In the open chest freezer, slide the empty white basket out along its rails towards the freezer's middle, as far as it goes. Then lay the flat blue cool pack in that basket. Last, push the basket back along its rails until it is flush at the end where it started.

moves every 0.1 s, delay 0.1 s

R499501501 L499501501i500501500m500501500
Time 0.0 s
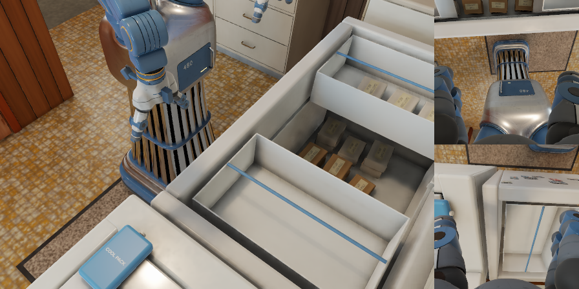C549 R466650402500600500562500578115t500428616i515570617m485570617e429568464 L538631494500600500438500422115t500572616i515429617m485429617e511559564

R499501500500501500500t500504500i500496500m500496500 L500503499t500495500i500506500m500506500
R499502497499503499500t500504502i500496501m500496501 L500508496499500499500t500488500i500512500m500512500
R498505493498507498500t500501500i500498500m500498500 L502515490499500498500t500488500i500511500m500511500
R496508489498510497500t500502500i500499500m500499500 L503523483498500497500t500490499i500511499m500511499
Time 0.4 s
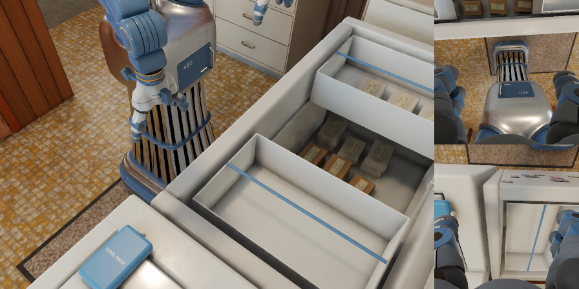C549 R466650401501600499566500575113t500431617i515567618m485567618e430568464 L539635492501600499438500422100t500562617i515440618m485440618e512560562

R495509485497513497500t500507502i500495502m500495502 L505531476497500497500t500490499i500511499m500511499
R495510482496516496500t500501500i500500499m500500499 L506536473497500496500t500489500i500511500m500511500
R496511481495518496500t500503501i500496501m500496501 L507539472497500496500t500488500i500512500m500512500
R495511481495518497500t500497498i500502499m500502499 L507539472496500496500t500488500i500512500m500512500
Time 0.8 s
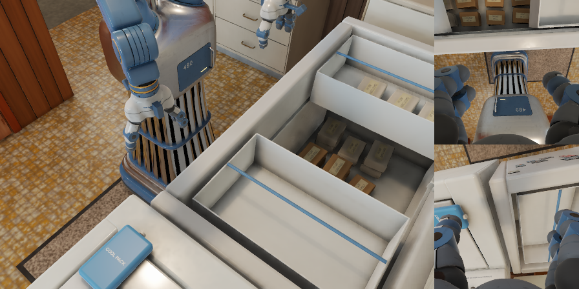C549 R464655393505600492582500557108t500434618i515565618m485565618e430571461 L541650480506600495438500422076t500551616i515452617m485452617e514567549

R495511482495517497500t500501500i500499500m500499500 L507538472496500495500t500488500i500512500m500512500
R495511482494517497500t500497498i500502499m500502499 L507538471496500495500t500488500i500512500m500512500
R495511481494517498500t500498499 L506539471496500495500t500488500i500512500m500512500
R495510481494517498500 L507539471496500495500t500488500i500512500m500512500
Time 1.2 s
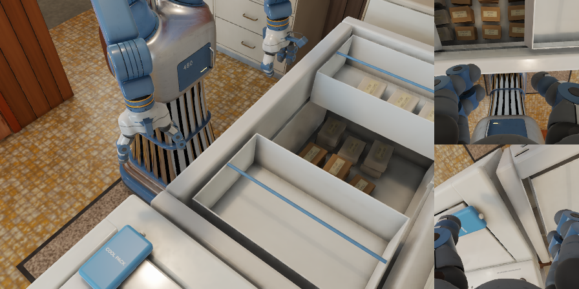C549 R462659384506598483594500533110t500433616i515565618m485565618e432574458 L545667467513599490438500422050t500537616i515465618m485465618e515577536

R495511481494517498500 L507538471496500496500t500494500i500504500m500504500
R496511482494517498500 L507538472496500496500t500494498i500505499m500505499
R496511482494517499500 L508538472496500495500t500497500i500503500m500503500
R496510481494517500500 L507538471496500495500t500497499i500502499m500502499
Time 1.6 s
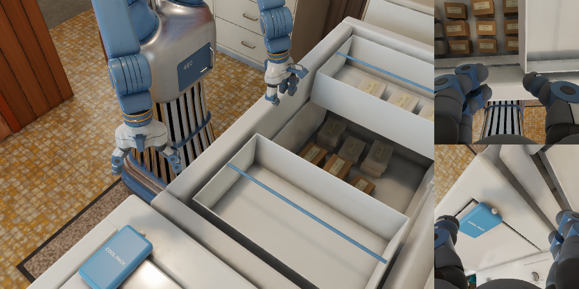C549 R460664376502596473600500507111t500432616i515566618m485566618e437577456 L548684453519597485438500422035t500529615i515471617m485471617e515591523

R495511481494517500500 L507538471496500495500t500491497i500507498m500507498
R496511482494517500500 L507538472496500496500t500498500i500502500m500502500
R496511482494517501500 L506537476497500496500t500498500i500502500m500502500e501541484
R496510482494517501500 L505535481497500497500t500494498i500506498m500506498
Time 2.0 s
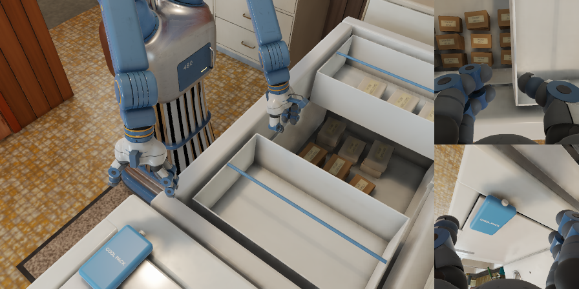C549 R459669367493593465598500480111t500432616i515566618m485566618e444584452 L551701441525595481438500422028t500525615i515475617m485475617e514610514

R496510482494518502500 L503532487498500498500t500500501i500501500m500501500
R495511481494518502500 L501529494t500496499i500504499m500504499
R495511481494517502500 L500527498499500499500t500504502i500498502m500498502
R495511482495516503500 L500526500
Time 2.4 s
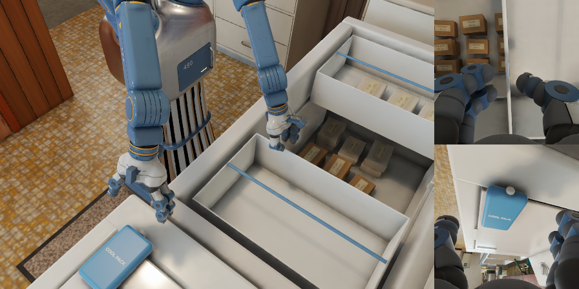C549 R457673359482590461590500457111t500432616i515566618m485566618e451591450 L552713437526594479438500422022t500522614i515478616m485478616e514622511

R497509485496514503500 L500522501i500498501m500498501
R497508488496512502500 L500517501
R497505493497508501500 L499511501
R498503497499504501500 L499505500
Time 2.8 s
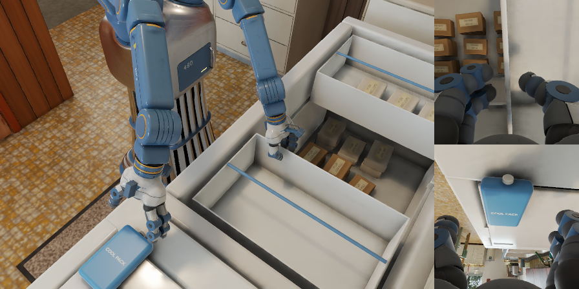C549 R456677352470587461579500438111t500432616i515566618m485566618e456605445 L552722437527594479438500422028t500526616i515476617m485476617e513631510

R499501499 L499502501
hold
L500500500
hold
